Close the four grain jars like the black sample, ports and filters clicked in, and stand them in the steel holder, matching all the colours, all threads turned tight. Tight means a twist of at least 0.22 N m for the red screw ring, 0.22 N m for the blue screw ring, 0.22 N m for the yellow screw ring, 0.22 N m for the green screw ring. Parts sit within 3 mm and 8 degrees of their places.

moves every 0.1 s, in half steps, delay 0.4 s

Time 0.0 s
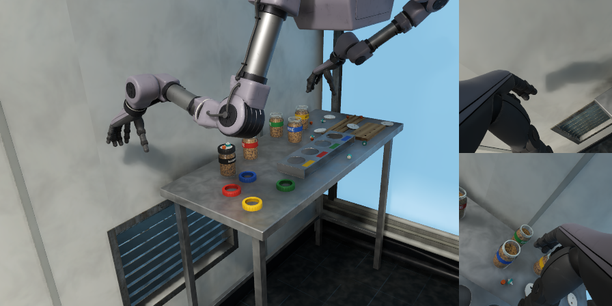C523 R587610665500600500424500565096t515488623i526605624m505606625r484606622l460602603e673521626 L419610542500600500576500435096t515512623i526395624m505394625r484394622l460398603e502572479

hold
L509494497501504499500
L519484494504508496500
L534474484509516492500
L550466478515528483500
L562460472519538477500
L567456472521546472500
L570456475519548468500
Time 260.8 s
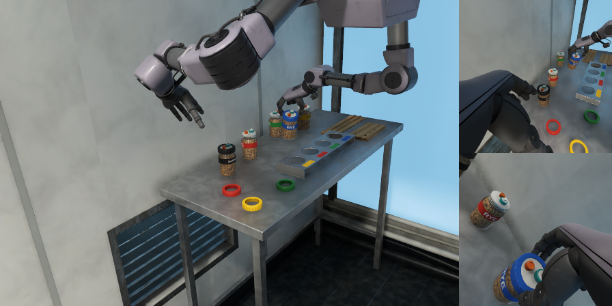C523 R553629653491594533403484519058t514510624i524583625m505583625r488542556l472540551e632578572 L473589534549586509517501401096t515511624i526397625m505396625r484396622l461399604e500532442

R494488473509428513500 L570550580536470486500i500496498r500502500
R492488474508430514500 L571552581540468487500i500496498
R491486473507430516500 L572552583541466489500i500496498
R490486469504428516500 L574554584543466490500t500495501i501494498m500501500
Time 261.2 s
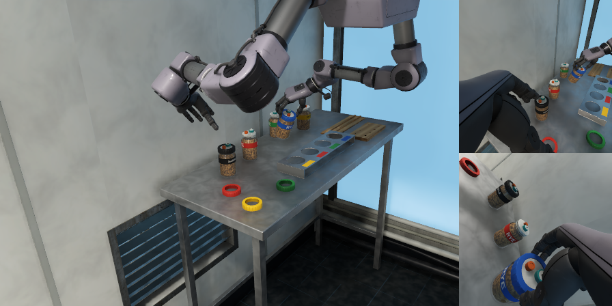C523 R551626646468589532408479467058t512510624i524583625m505583625r488543556l472540551e643577583 L484596547553580529530514406086t515504624i525405627m505402625r485402622l462404606e513549447

R488484467502430517500 L572554583543466490500t499500500i501492498m500500501
R479480457501438516500 L572554586543466493500t500501500i500496498m500499500
R475474441500452511500 L571554587541468494500m500499500
R464468415497472506500 L569552589537472496500t500501500i500502499
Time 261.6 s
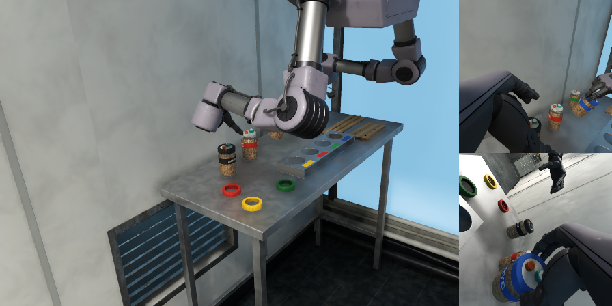C523 R548624639446583516438474426058t512510624i524583625m505583626r488543556l472540551e645575598 L499606566549561562553536423084t515503624i525405627m505403625r485403622l462405607e542568460

R456462401 L564548588533476497500t500497501i500499500m500501500
R459462401 L551540581523484501500t499500500i500501500
R463466417 L537532572511492500500t500501500
R474474443 L524520555504498502500i500502500
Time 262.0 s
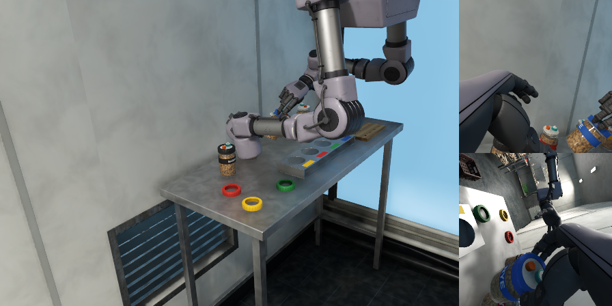C523 R542619626437578497469471410058t512510624i524583625m505583626r488543556l472540550e636577597 L513617585533537587570552451087t515504624i525402626m505402625r485403622l462405607e562575480

R483484461 L513512537t500501500
R494490479 L505508520
R496496490499498501500 L503504509
hold
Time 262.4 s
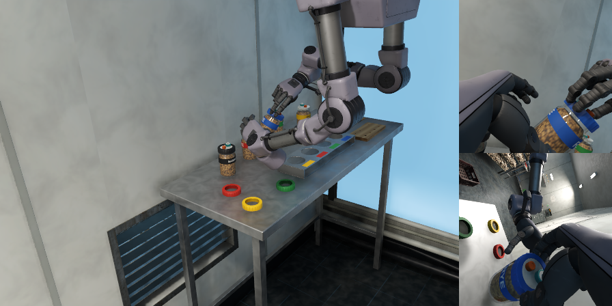C523 R535612609438578496469470410058t512510624i524583625m505583626r488543556l472540551e625579577 L522623601526526593574557463086t515504625i525403626m505403626r485403622l462405607e565578497

Rt505542489m500479494
hold
hold
L500500500500500492500
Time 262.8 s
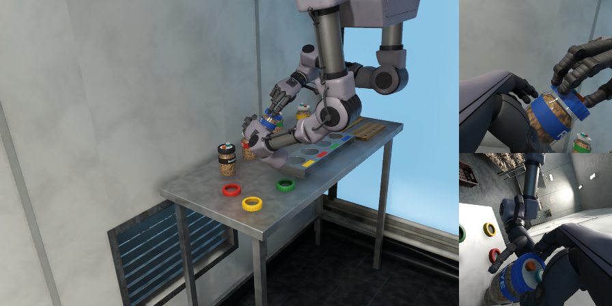C523 R534611606438578495470470410058t512510624i524583625m505583626r488543556l472540551e623578573 L523624603526527593573557463086t515504625i525403626m505403626r485403622l462405607e565578499

L503502500502500484500i500501500m500501500r500502500l500501501
L504502502502500484500t500496500i500504500m500505500r500505500l501504502
L504502502
L503500500500500497500i500504500m500505500r500505500l500502501
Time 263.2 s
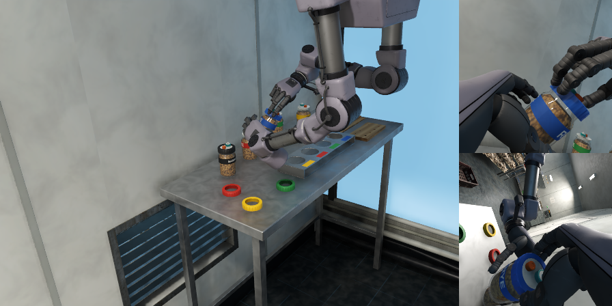C523 R534611606438578495470470410058t512510624i524583625m505583626r488543556l472540550e623579574 L523624603527526593574556463086t515504625i525403626m505403626r485403622l462405607e565578499

Lt500497500i500504500m500505500r500505500l500502501
Lt500497500i500504500m500505500r500505500l501503501
Lt500497500i500504500m500505500r500505500l501504501
Lt500497500i500504500m500505500r500505500l501504501
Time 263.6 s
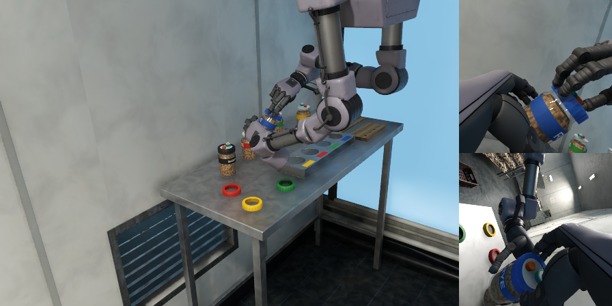C523 R534611606438578495470470410058t512510624i524583625m505583626r488543556l472540551e623579574 L524624603528523593578550463078t515500625i525407626m505408626r485408622l463408608e566578499

Lt500497500i500504500m500505500r500505500l501505500
Li500504500m500505500r500505500l501505500
Lt500497500i500504500m500505500r500505500l501504500
Lt500501500i500504500m500500499r500505500l501505500
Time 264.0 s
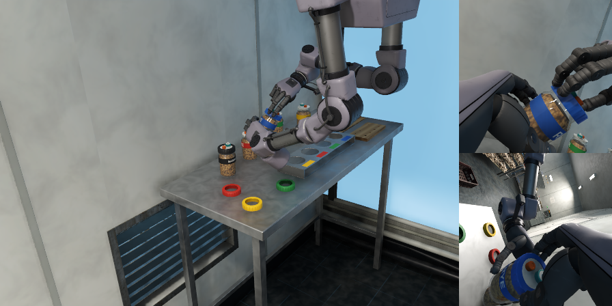C523 R534611606438578495470470410058t512510624i524583625m505583626r488543556l472540550e623579574 L524624603528523593578550463069t515497625i524412626m505414626r486414622l463413609e566578499

Lt500502500i500504500r500505500l501505500
Lt500501500i500499500m500501500r500500499
Lt500483500i500506500m500505500r500501500
Lt501465496i499514498m500510499r500503500
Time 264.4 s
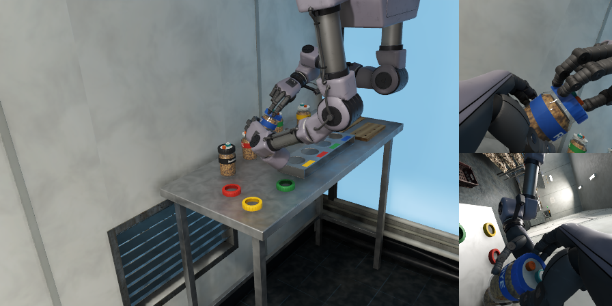C523 R534611606438578495470470410058t512510624i524583625m505583626r488543556l472540550e623579574 L524624603528523593578550463064t515496625i524416626m505418626r486419622l465418609e566578499

Lt503455491i498523496m500513497r500506500
R500498500500502503500t506543488i498478496m500478493 Lt503458491r501507499l500503500
R500498500496508501500 Lt504457490i498524496m500515497l500503500
R501498501492514500500 Ll500503500
